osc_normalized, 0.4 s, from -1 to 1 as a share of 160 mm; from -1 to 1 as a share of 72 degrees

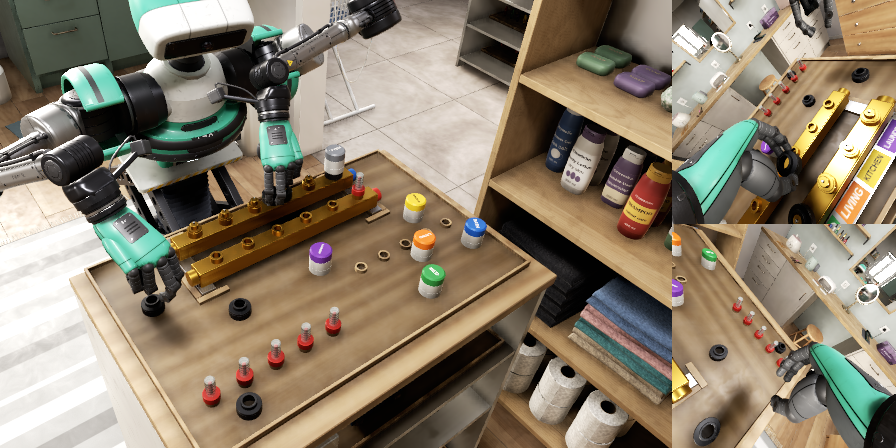R 581 -299 1022, 0 0 -100, 94 35 0, 28, tips 15 25 124, 24 68 125, 6 68 126, -10 40 66, -21 39 59. L 447 -6 988, 0 -1 -100, -93 38 -1, 33, tips 15 -22 124, 24 -69 125, 6 -70 125, -10 -42 56, -22 -42 51. Base. Camera 1216 -487 1707, -57 49 -66, 60 80 6

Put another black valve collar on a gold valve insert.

[0.000, 0.000, 0.000, 0.000, 0.000, 0.000, 0.43, 0.000, 0.000, 0.000, 0.000, 0.000, 0.000, 0.000, 0.000, 0.000, 0.000, 0.000, 0.000, 0.000, 0.000, 0.000, -0.237, -0.056, -0.138, 0.001, 0.000, 0.029, 0.63, 0.000, 0.000, 0.000, 0.000, 0.000, 0.000, 0.000, 0.000, 0.000, 0.000, 0.000, 0.000, 0.000, 0.000, 0.000, 0.000, 0.000, 0.000]
